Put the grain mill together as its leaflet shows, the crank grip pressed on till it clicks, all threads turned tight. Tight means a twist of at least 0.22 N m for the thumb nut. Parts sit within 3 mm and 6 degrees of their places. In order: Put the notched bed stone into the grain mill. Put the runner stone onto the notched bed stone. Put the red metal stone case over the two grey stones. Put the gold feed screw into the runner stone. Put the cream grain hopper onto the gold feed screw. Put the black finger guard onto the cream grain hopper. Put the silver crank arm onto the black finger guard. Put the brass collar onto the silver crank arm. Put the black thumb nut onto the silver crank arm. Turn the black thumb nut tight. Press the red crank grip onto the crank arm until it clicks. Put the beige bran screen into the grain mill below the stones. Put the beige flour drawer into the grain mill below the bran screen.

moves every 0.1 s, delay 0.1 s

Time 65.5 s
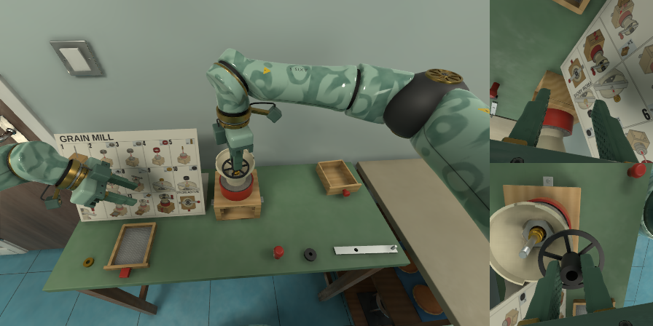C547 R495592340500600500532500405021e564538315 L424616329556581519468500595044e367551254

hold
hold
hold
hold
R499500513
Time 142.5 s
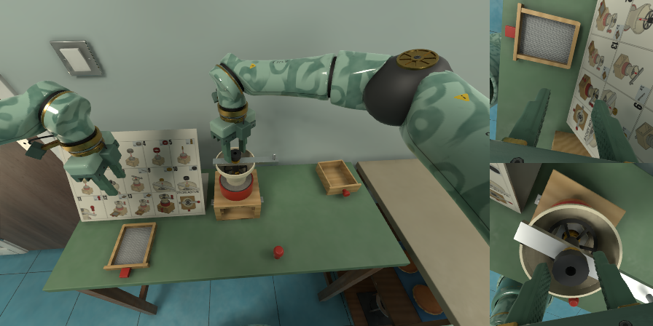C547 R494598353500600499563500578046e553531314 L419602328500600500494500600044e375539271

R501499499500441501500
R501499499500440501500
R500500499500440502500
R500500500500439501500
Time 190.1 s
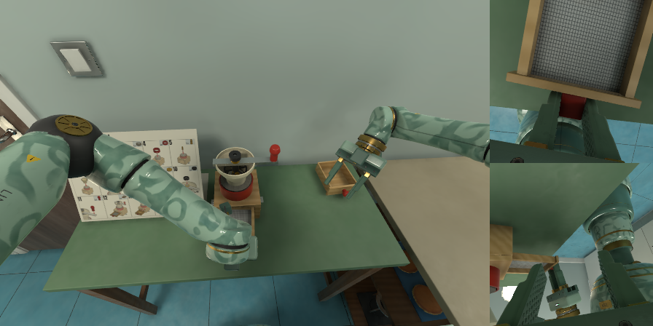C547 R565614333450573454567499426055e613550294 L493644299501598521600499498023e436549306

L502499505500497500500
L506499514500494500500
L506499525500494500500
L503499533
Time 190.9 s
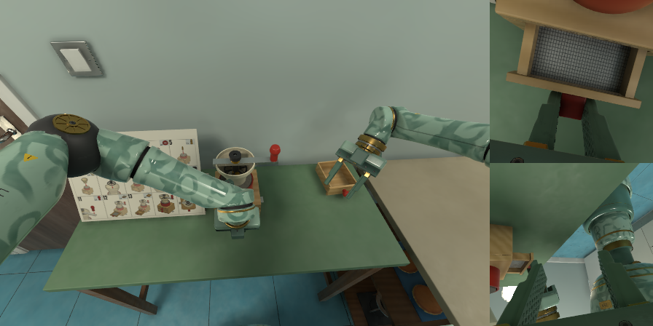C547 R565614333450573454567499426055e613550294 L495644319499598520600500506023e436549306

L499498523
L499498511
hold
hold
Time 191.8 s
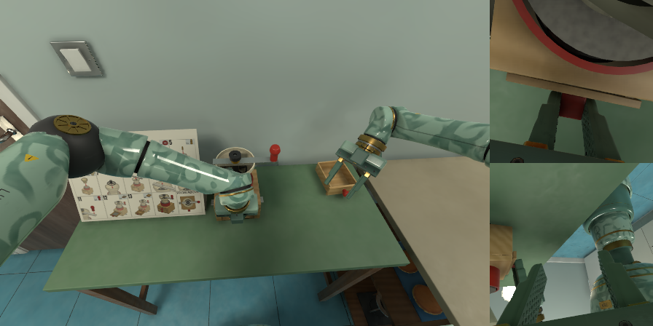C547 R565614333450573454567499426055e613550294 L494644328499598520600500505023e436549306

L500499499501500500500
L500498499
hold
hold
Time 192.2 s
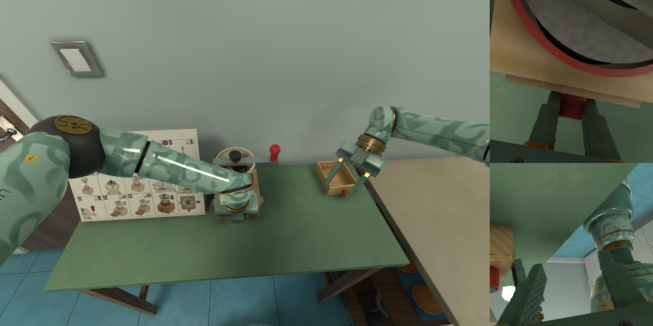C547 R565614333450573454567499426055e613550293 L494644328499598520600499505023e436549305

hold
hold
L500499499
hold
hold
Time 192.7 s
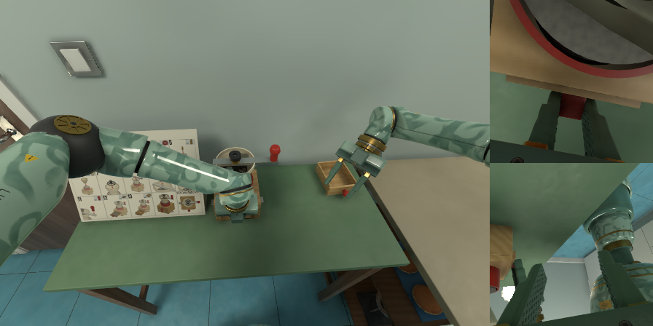C547 R565614333450573454567499426055e613550294 L494644328499598520600499505023e436549306

hold
R502503503501508498489 L500499500500500500523
R506507508503517496500 L500499498
R510512512504526494500 L500494486
R513515516504533493500 L498489474501500500500
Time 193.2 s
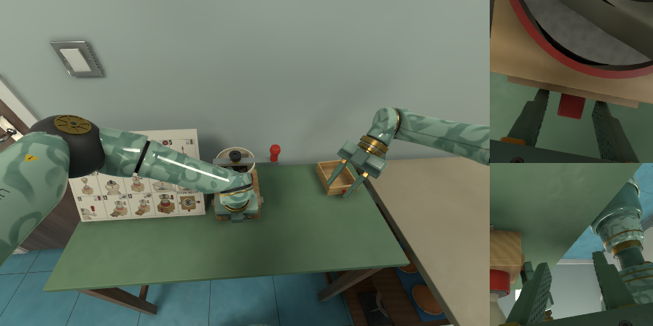C547 R566615335447575461558499419044e616550291 L494644328500598520600499505046e436549306

R515516518504537491500 L484483471503500500500
R517517519503538490500 L466478476505499500500
R517517519502539490500 L450475488507499501500
R518517518500539490500 L443475501509500501500
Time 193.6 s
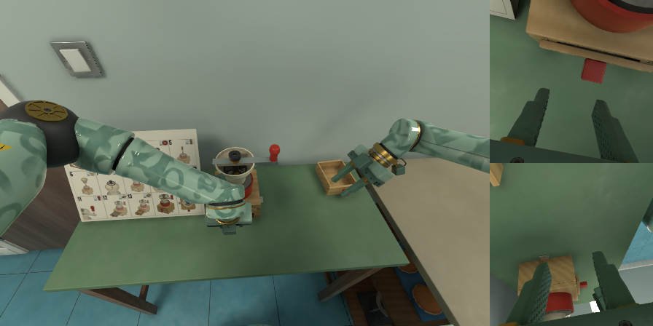C547 R572622342445583492512499401044e623552282 L488637318500597525600499506046e429542306

R519517517499539490500 L443475514510503501500
R519517516497539490500 L447476523510507501500
R520518515496539491500 L452480527511513500500e446488473
R520518515495538491500 L455486526511519499500e438503464
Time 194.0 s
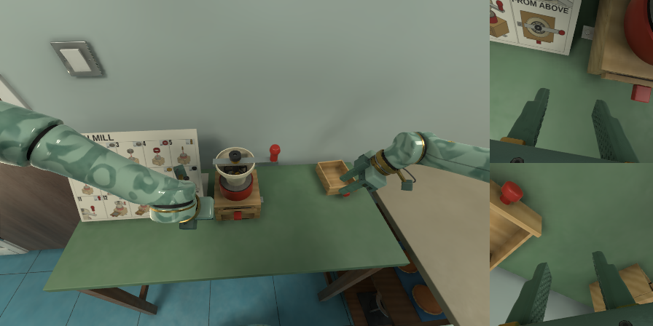C547 R580630350460590518457499410044e626552278 L465627322501593538600499501046e408531299

R520517514493538492500 L455496514510523499500e433518453
R519516513493537493500 L457504501509525499500e437525445
R515513509494529494500 L466508492507519498500e454523451
R511509506496520496500 L476507490505512498500e471518462
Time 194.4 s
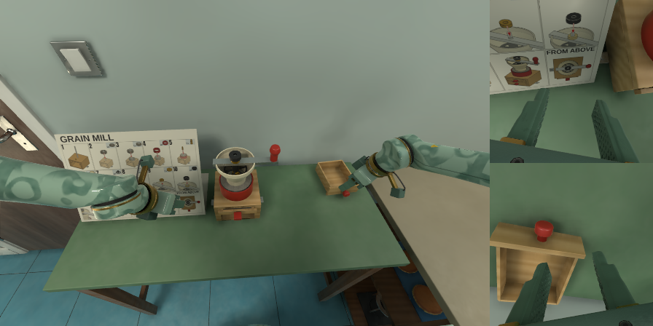C547 R588637356482595525416499446044e623553282 L447624328516586548595499469046e382536281

R507506506497514498500e494515502 L482507490504509498500e479513468
R507506505497513498500e494531495 L483507491504508498500e482512470
R508506503497514498500e493536492 L481507491504507498500e484512470
R508504503497512498500e493527494 L481508489505504498500e485515467
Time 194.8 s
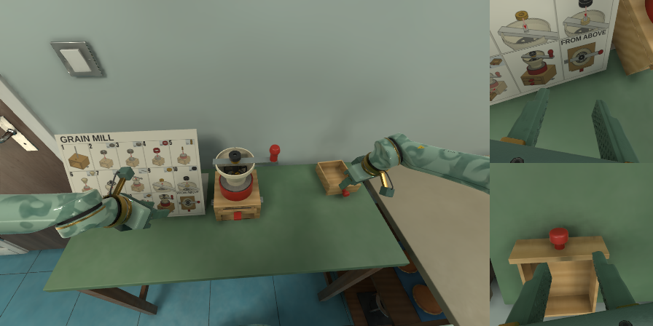C547 R592641358492597522405499468044e620560283 L438628324526582550589499455046e371542266

R505503502498509499500e493519498 L481510488505501497500e486521462
R504502502499507499500e494515499 L481511488505500496500e488525458
R503503502499506499500e494513499 L480510488505500497500e491523457
R502502501499504500500 L483509489504499498500e495521463
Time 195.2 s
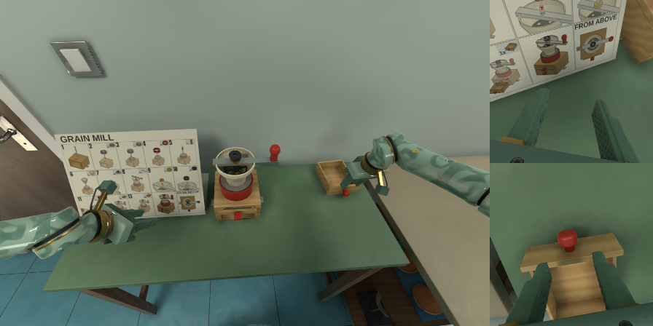C547 R594642359496598520402500482044e617569281 L430632320531578555587499451046e366550251

L487507492504498498500e498517470
R501500500500501500500 L489506493503497498500e500516474
L490504494503497498500e500512477
Le500507486
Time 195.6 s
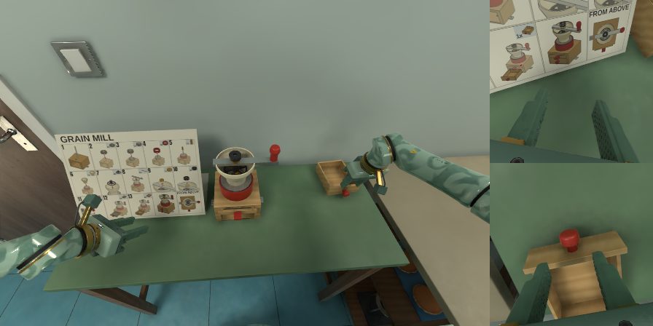C547 R595643360497598519401500486044e616571281 L424635316532574559588500453046e364558237

L498500499
hold
hold
R499510496
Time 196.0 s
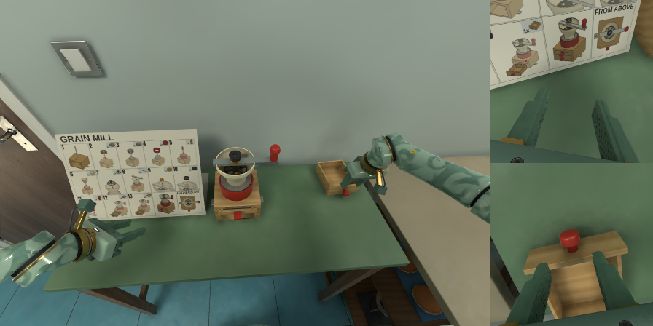C547 R595643360497598519401500487044e616571281 L422635315532573561589500454046e365559234

R499522493e495515495
R499531494e491519496
R500531498e488517500
R500523503 L500500500
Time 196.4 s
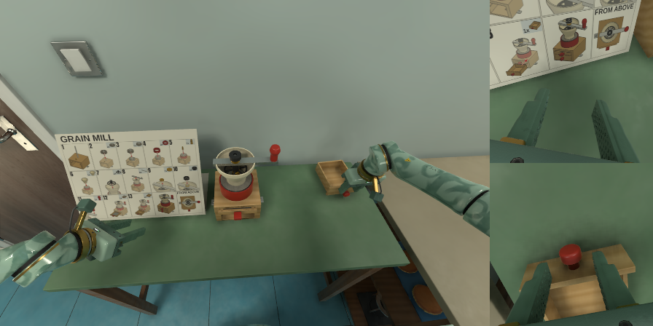C547 R595651358497598519401500486044e614576280 L422635315532572561589500454046e365559234

R499513506
hold
hold
R500500500
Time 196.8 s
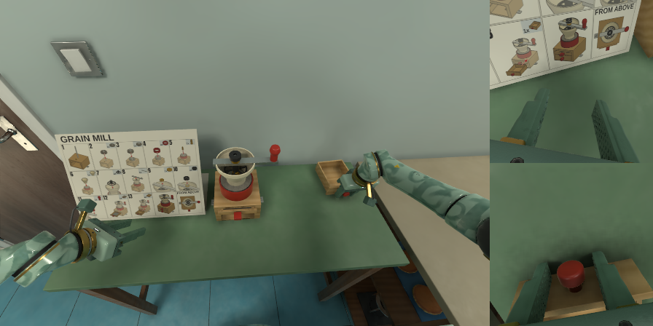C547 R594658359497598519401500486044e610579282 L422636315532572561589500454046e365559234

hold
R499500500500500500460
R499499500500500500460
R500499500500500500470
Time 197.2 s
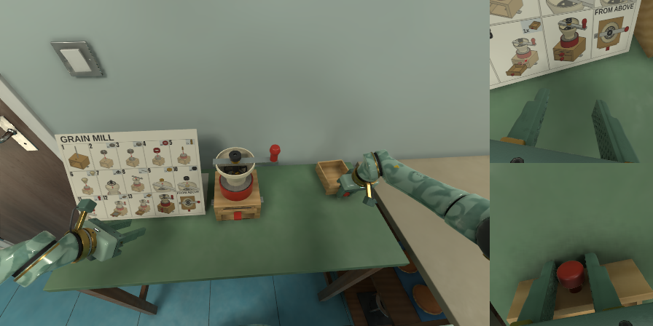C547 R594658360497598519401500486023e610580282 L422635315532572561589500454046e365559234

hold
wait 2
R500497500
R499485500500499500500
R497474498500496500500
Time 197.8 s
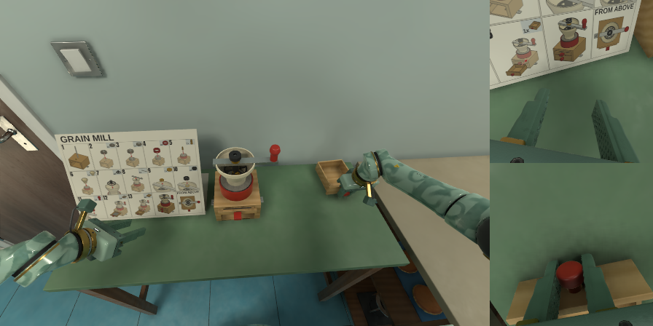C547 R594657359497598518401500486023e610579282 L422635315532573561589500454046e365559234

R487475490500485500500
R475483482500472500500
R468490477500464501500
R466494475500462501500
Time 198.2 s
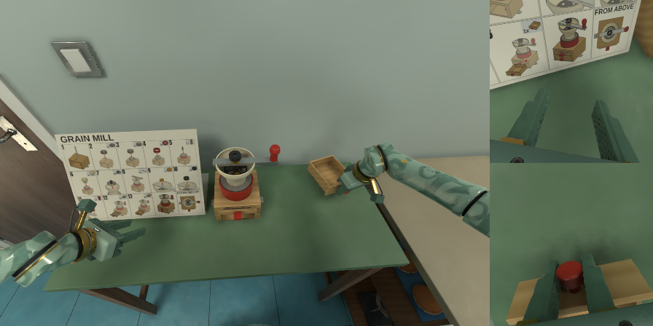C547 R587648355493598517409501460023e615575280 L422635315532572561589500454046e365559234

R466496475500461501500
R467496475500461501500
R467495475500461501500
R467495475500461500500
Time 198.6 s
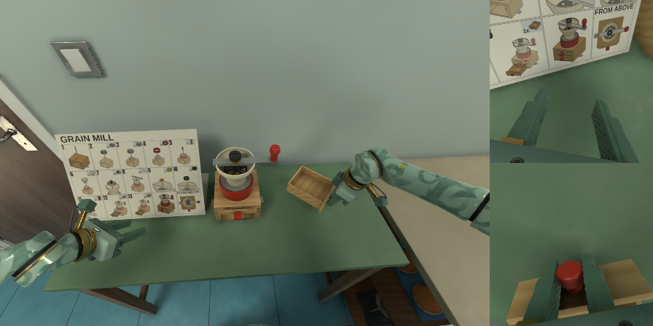C547 R574647345484598511444500417023e618573278 L422635315532572561589500454046e365559234

R468495475500461500500
R470495474499461501500
R475494474499460501500
R479493473500459501500
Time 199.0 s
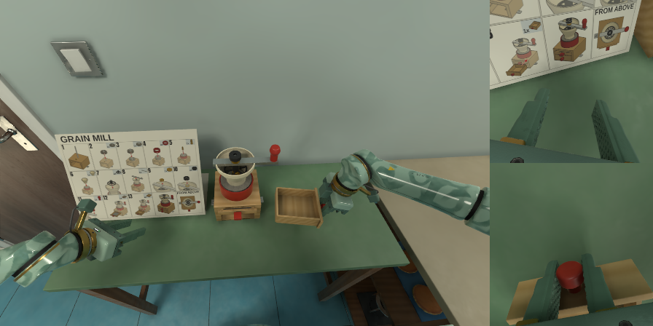C547 R561645334481598500498499400023e617572280 L422635315532572561589500454046e365559234

R485492473500459501500
R490492473500458501500
R494491473500458501500
R497491473499458501500
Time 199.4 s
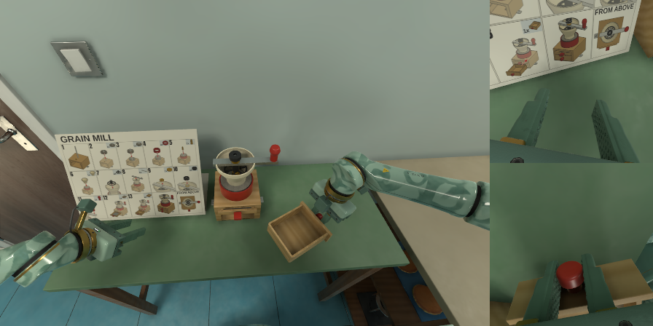C547 R555642323485598490556500417023e617569283 L422635315532572561589500454046e365559234

R499490473499457500500
R499490473500457500500e501486507
R499490474500458501500
R500490474499458501500
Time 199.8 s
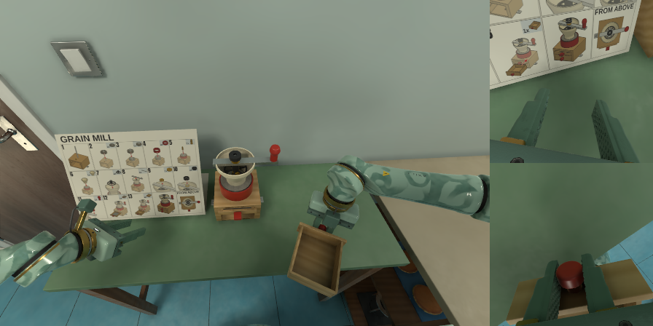C547 R554638312494598483594500465023e617564285 L422635315532572561589500454046e365559234

R500491475499457500500
R497492476499457500500
R493494477500457500500
R489497479500458501500
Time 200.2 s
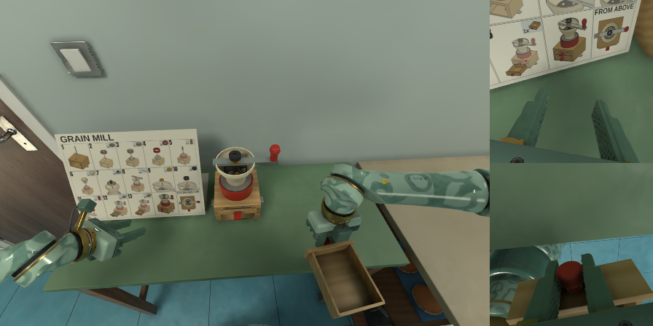C547 R554635302506598482596499527023e616560288 L422635315532572561589500454046e365559234

R484501482499458501500
R479504484499458500500
R474507487500459500500
R470510489500461501500
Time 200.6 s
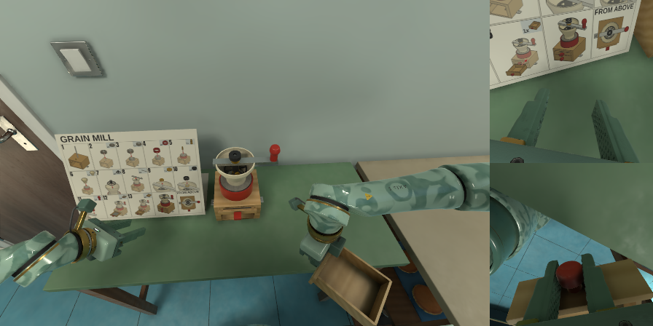C547 R546636295515598488562500578023e608559295 L422635315532573561589500454046e365559234

R468511490499462501500
R468512490499462500500
R467511491500462501500
R467511491500461501500
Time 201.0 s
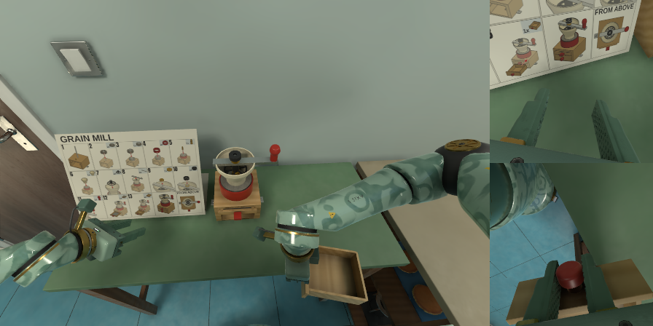C547 R533641291520598498510500599023e590561306 L422635315532573561589500454046e365559234

R467511491500461501500
R467512490500462501500
R466512490500462501500
R466512491500462501500
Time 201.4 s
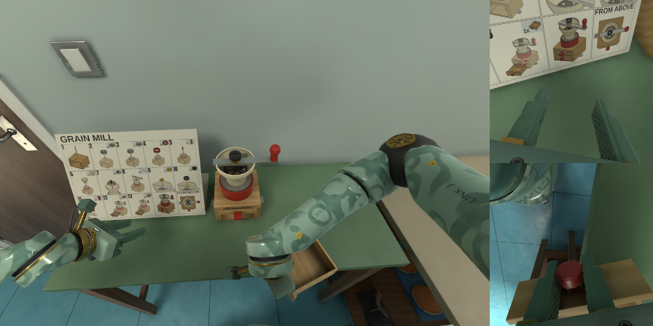C547 R519647287517598508455500589023e571562311 L422635315532573561589500454046e365559234

R466511491500462501500
R466511491500461501500
R469511495500460501500
R473510502500460501500
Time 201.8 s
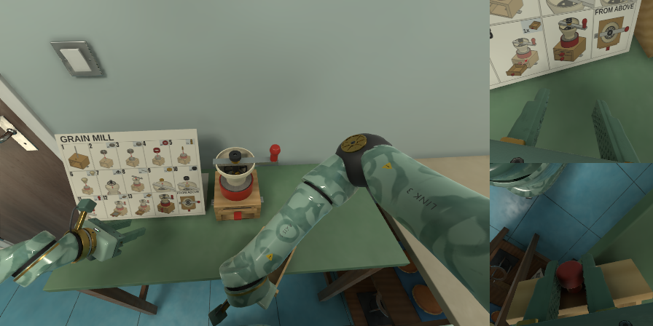C547 R504652284510598516413500550023e552562311 L422635315532573561589500454046e365559234

R481507514500461501500
R490505522501465501500
R497502518501478501500
hold
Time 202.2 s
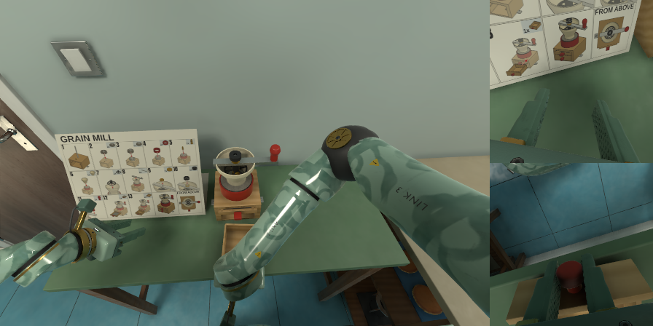C547 R497655290500598519400500498023e544558311 L422635315532572561589500454046e365559234

hold
hold
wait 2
R500500499
hold
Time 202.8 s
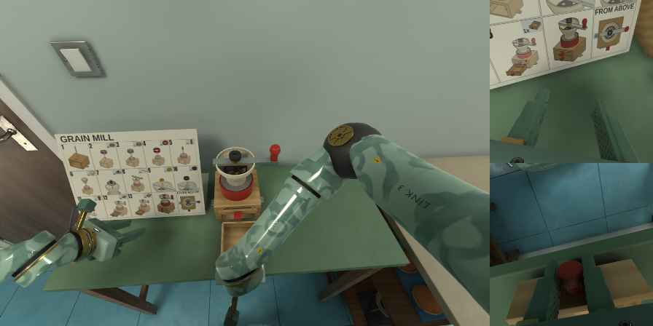C547 R497655291499598519400500496023e545556311 L422635315532572561589500454046e365559234

hold
hold
R502500508500495500500
R504499515500491500500
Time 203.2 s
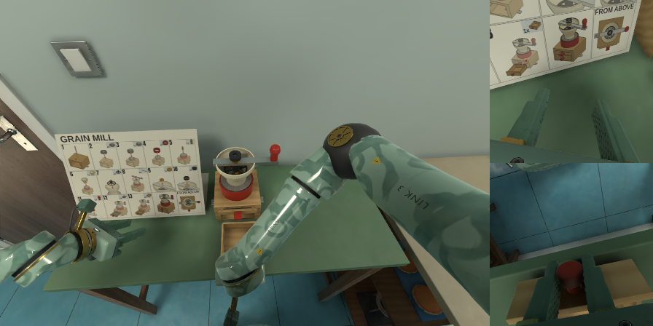C547 R497655291499598519400500496023e545557311 L422635315532572561589500454046e365559234

R503499513501493500500
hold
hold
R500499500500500500500
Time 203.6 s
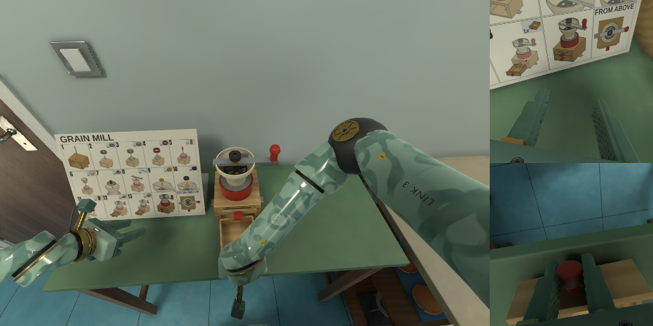C547 R498655295498598519401500487023e546555312 L422635315532572561589500454046e365559234

hold
hold
hold
R501500501500501500500
R501500503499501501500
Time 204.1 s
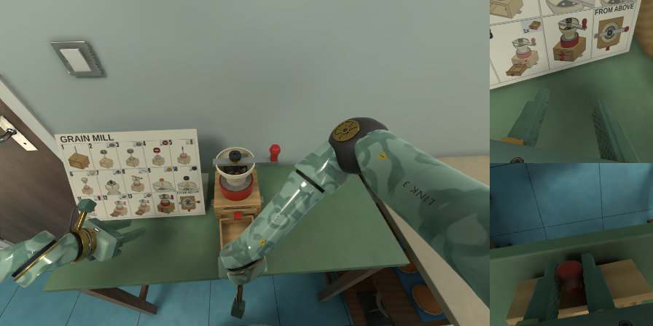C547 R498655295498598519401500487023e547554312 L422635315532572561589500454046e365559234

R500500504499501501500
R500499504499501500500
R500499504
R501499505
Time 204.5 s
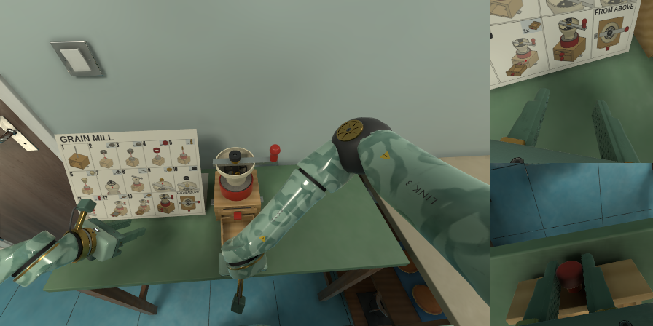C547 R498655297498599517401500489023e548555312 L422635315532572561589500454046e365559234

R502499505
R503499504
R502500504500501500500
R500500505
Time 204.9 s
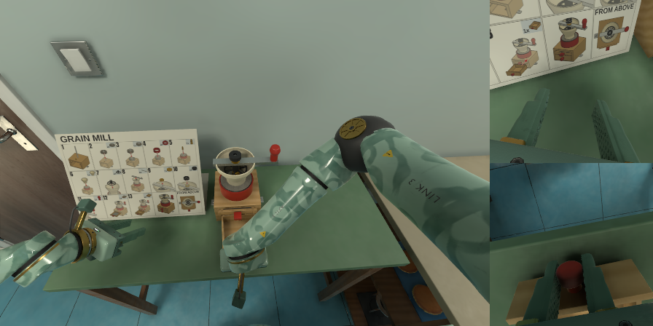C547 R499655299498599517401500489023e549554313 L422635315532572561589500454046e365559234

R498499505501501501500
R500499500500500500500
R501500500501499500500
hold
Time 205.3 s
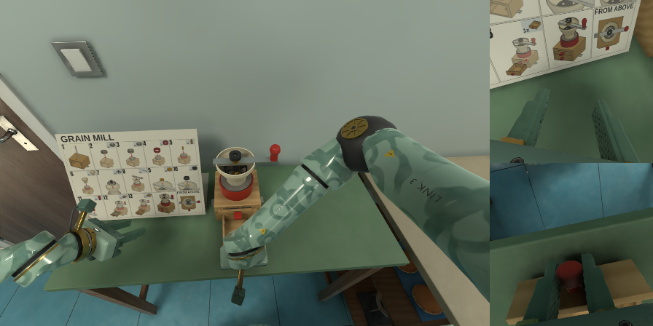C547 R499655299498599516400499491023e550554313 L422635315532572561589500454046e365559234

R500499500
hold
hold
hold
R500499502
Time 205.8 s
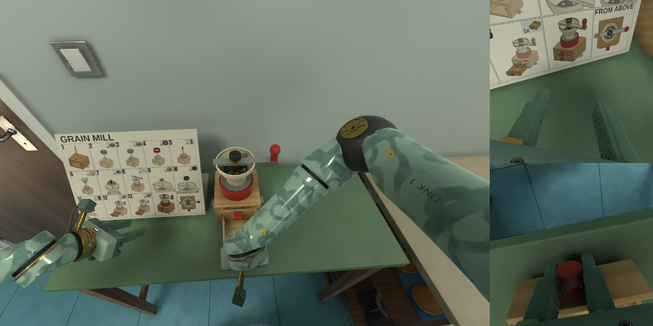C547 R499655299498599516400499490023e550554313 L422635315532572561589500454046e365559234

R500499504
hold
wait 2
R501500501
R501500498
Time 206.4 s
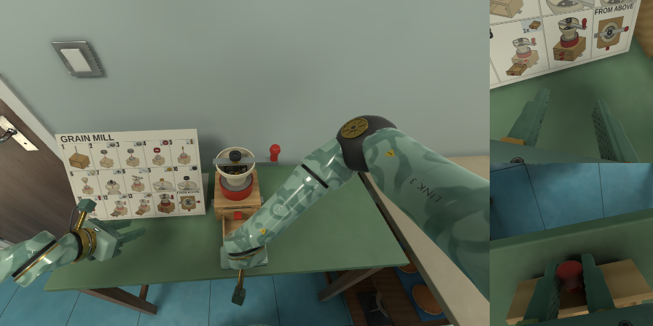C547 R499655299498599516400500490023e550554313 L422635315532572561589500454046e365559234

R501500495
R500499493
R500499495
hold
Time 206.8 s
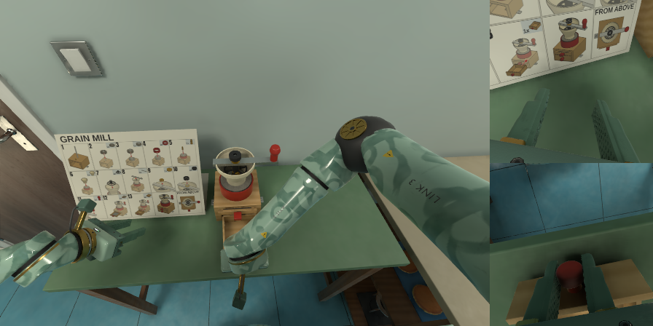C547 R499655298498599517401499490023e549554313 L422635315532573561589500454046e365559234

hold
hold
R500499499
R498498497501499500500
R497498498
